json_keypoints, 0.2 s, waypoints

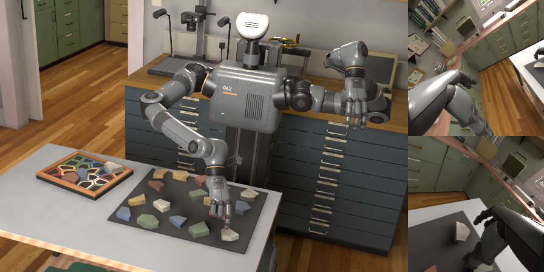R 630 70 73, 1 0 -100, 89 45 1, 49, tips 17 2 124, 28 90 125, 6 44 75, -13 41 67. L 371 401 384, 0 0 -100, -96 -29 0, 96, tips 17 13 122, 29 -106 123, 6 -107 125, -18 -107 121. Base. Camera 1947 373 990, -87 -25 -42, -30 95 6
{"right": {"points": [628.9, 69.3, 192.7, 599.4, 53.9, 72.4, 660.7, 85.1, 73.0], "thumb": [16.6, 1.9, 123.7], "index": [27.5, 90.2, 125.1], "middle": [5.6, 44.0, 74.6], "ring": [-13.1, 40.6, 66.6]}, "left": {"points": [370.5, 401.5, 503.8, 315.0, 384.6, 383.8, 426.0, 418.4, 383.8], "thumb": [16.9, 12.7, 122.0], "index": [29.1, -106.0, 123.5], "middle": [5.6, -106.9, 124.6], "ring": [-18.0, -107.0, 121.0]}, "base": [0.0, 0.0, 0.000]}

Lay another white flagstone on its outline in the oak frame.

{"right": {"points": [633.9, 93.9, 186.5, 606.2, 77.2, 65.9, 664.3, 114.1, 67.1], "thumb": [16.7, 1.8, 123.6], "index": [27.9, 90.4, 125.1], "middle": [5.6, 43.6, 74.1], "ring": [-13.3, 40.6, 66.7]}, "left": {"points": [370.4, 401.2, 504.0, 314.9, 384.3, 384.0, 425.9, 418.0, 383.9]}}
